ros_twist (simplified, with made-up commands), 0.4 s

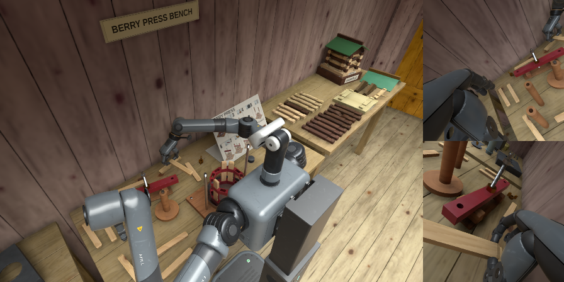R 627 65 73, -11 0 -99, 6 100 0, 10, tips 17 27 108, 25 63 110, 6 45 64, -14 43 56. L 240 481 409, 0 0 -100, -100 0 0, 96, tips 17 13 122, 29 -106 123, 6 -107 125, -18 -107 121. Base. Camera -247 521 1057, 57 -49 -66, -66 -75 -1

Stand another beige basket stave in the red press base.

right_twist: {linear: {x: 0.001, y: 0.000, z: 0.022}, angular: {x: 0.00, y: 0.00, z: 0.00}}
right_gripper: {position: 0.000}
right_thumb: {thumb_x: 0.000, thumb_y: 0.000, thumb_z: 0.000}
right_index: {index_x: 0.000, index_y: 0.000, index_z: 0.000}
right_middle: {middle_x: 0.000, middle_y: 0.000, middle_z: 0.000}
right_ring: {ring_x: 0.000, ring_y: 0.000, ring_z: 0.000}
left_twist: {linear: {x: 0.001, y: 0.000, z: 0.024}, angular: {x: 0.00, y: 0.00, z: 0.00}}
left_gripper: {position: 0.096}
left_thumb: {thumb_x: 0.000, thumb_y: 0.000, thumb_z: 0.000}
left_index: {index_x: 0.000, index_y: 0.000, index_z: 0.000}
left_middle: {middle_x: 0.000, middle_y: 0.000, middle_z: 0.000}
left_ring: {ring_x: 0.000, ring_y: 0.000, ring_z: 0.000}
cmd_vel: {linear: {x: 0.000, y: 0.000}, angular: {z: 0.000}}
